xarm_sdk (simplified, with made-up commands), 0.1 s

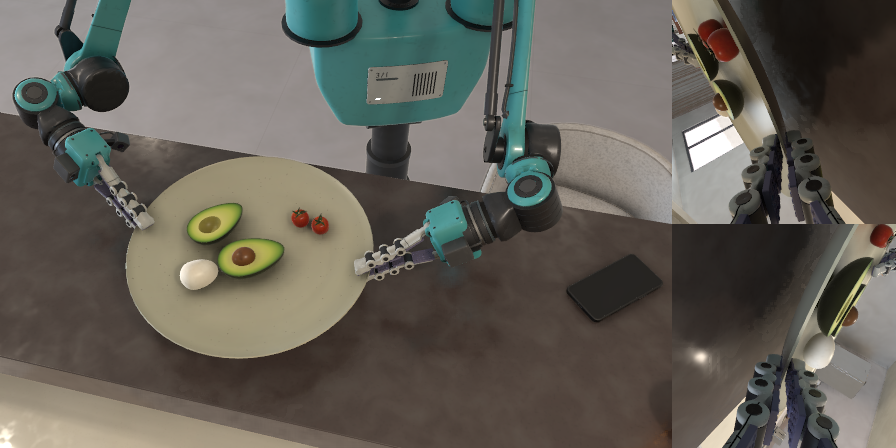R 514 -538 88, 71 57 -42, 18 43 89, 5. L 658 -194 88, 0 -90 -44, 18 43 -88, 5. Camera 1167 -317 839, -62 9 -78, 15 99 0
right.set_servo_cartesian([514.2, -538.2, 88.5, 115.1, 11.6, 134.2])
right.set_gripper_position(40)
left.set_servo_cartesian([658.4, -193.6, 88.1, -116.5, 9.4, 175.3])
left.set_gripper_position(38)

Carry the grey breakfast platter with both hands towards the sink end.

right.set_servo_cartesian([473.7, -594.2, 89.2, 114.0, 11.3, 131.0])
right.set_gripper_position(3)
left.set_servo_cartesian([631.4, -254.7, 88.7, -115.6, 9.3, 173.5])
left.set_gripper_position(3)
